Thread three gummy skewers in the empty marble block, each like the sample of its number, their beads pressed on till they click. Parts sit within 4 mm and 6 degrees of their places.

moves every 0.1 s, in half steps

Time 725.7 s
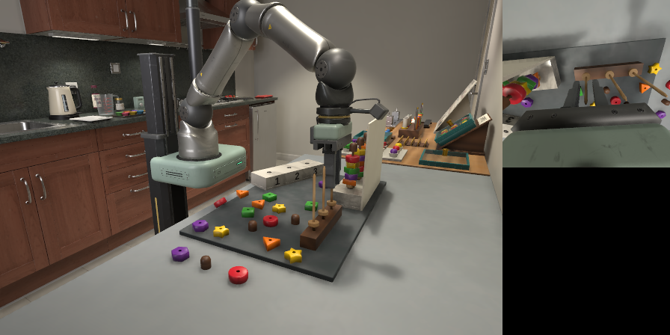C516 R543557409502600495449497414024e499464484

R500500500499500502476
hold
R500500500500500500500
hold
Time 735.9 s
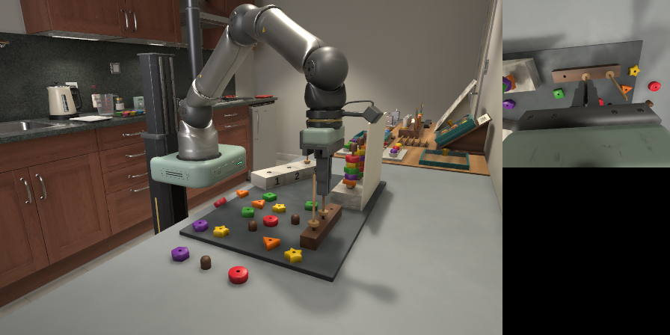C516 R536557397502600494449496414004e499468478

hold
hold
R499476502
R499454504
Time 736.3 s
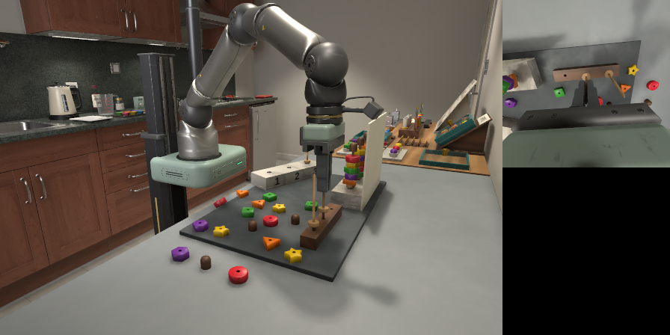C516 R536553397502600494449496414004e498468478

R499442514
R497446529
R493454562503500500500
R491464589e483442571
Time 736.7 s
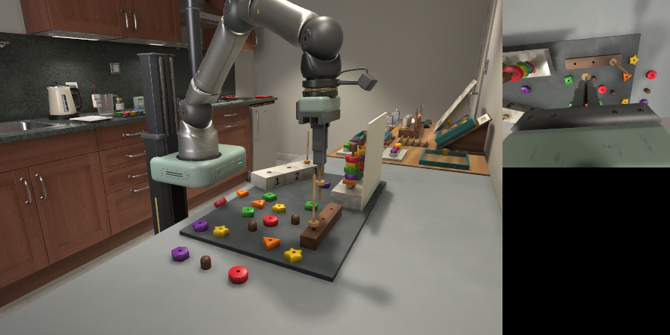C516 R535542407502600495449497414004e495460485

R490476606502500501500
R489486610503500503500
R488490609
R490494609504500501500
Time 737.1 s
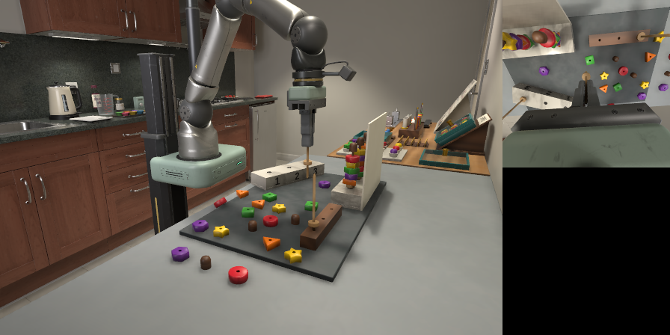C516 R532539431501600496450497414004e488448503

R490498609
R490498609
R489498610503500503500
R490500609
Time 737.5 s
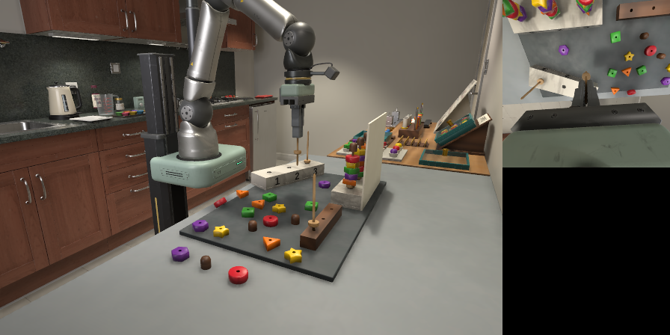C516 R530539455500600498449498414004e478440516

R492502607504500501500
R489502605
R492502579
R496502549
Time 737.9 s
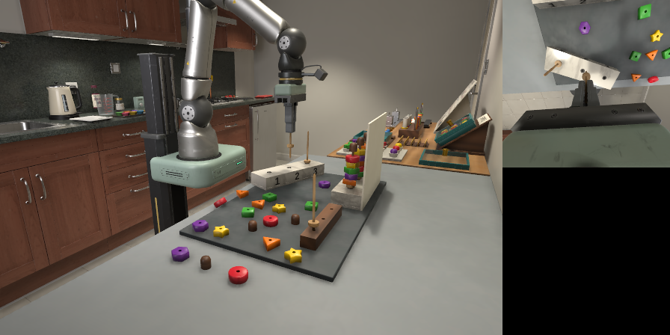C516 R528540475500600499450499414004e467436524

R498502524
R498500512
hold
hold
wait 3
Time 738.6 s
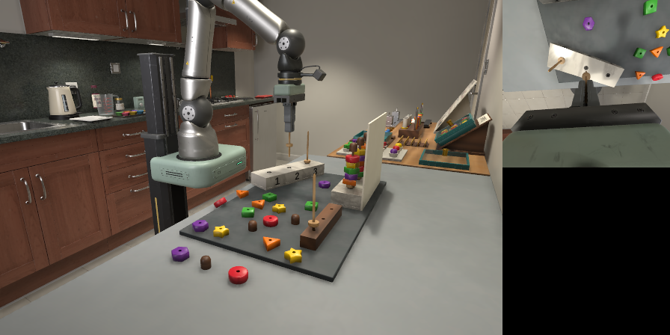C516 R528540477500600500450500414004e465436525

R500520500502502501500
R500538500
R501536498502500501500
R500524500
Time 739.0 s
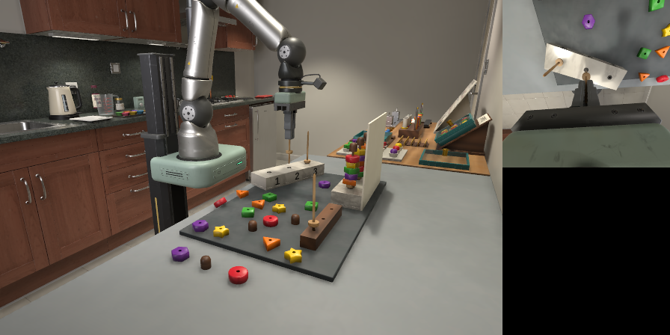C516 R528545477499600501449500414004e469437524

R500514500
R500508500
R500508500
R500508500
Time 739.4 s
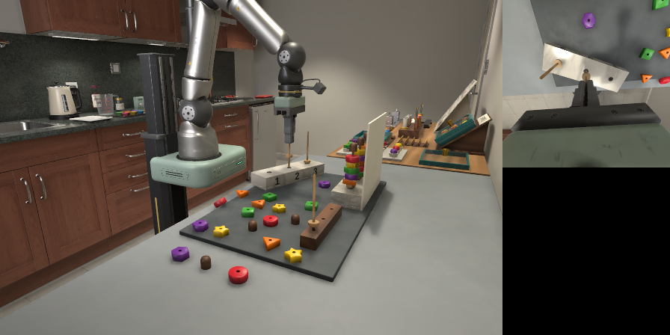C516 R528548477499600501449500414004e471437523

hold
R500502500
hold
hold
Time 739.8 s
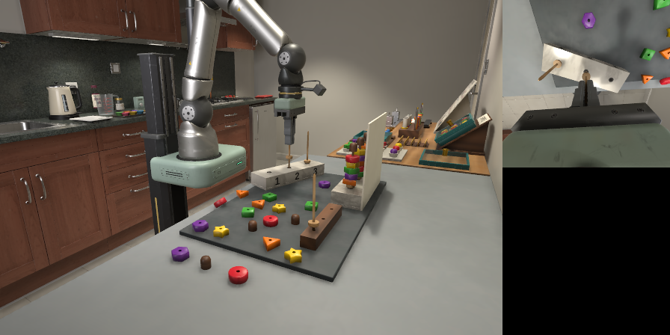C516 R528549477499600501449500414004e471437523

R499516502
R499530502
R502530501
R500520500
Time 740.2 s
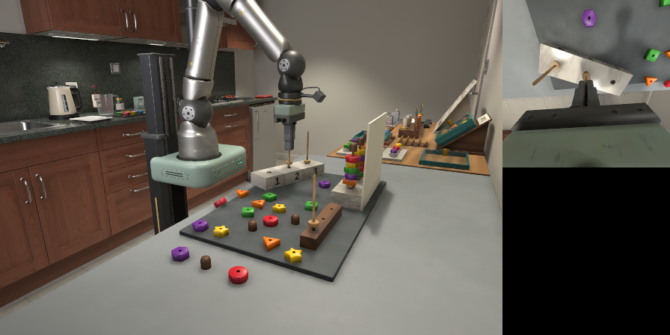C516 R528554477499600501449500414004e474438522

R500510500
R500504500500500500520
R500502500
hold
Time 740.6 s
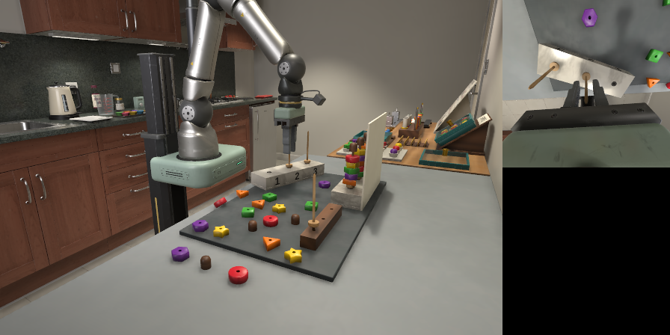C516 R528555477499600501449500414024e475438521

hold
hold
hold
hold
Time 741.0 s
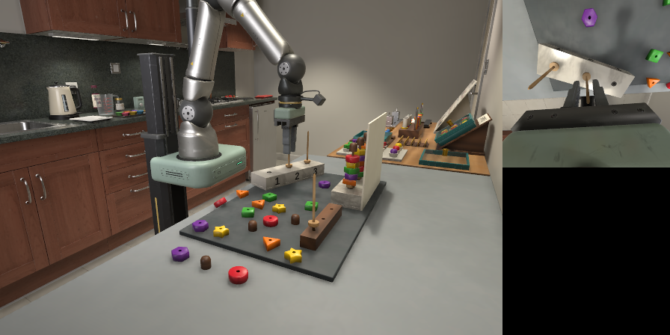C516 R528555477499600501449500414024e475438521

R500472500
R500440500
R500412497498500499500
R501398493
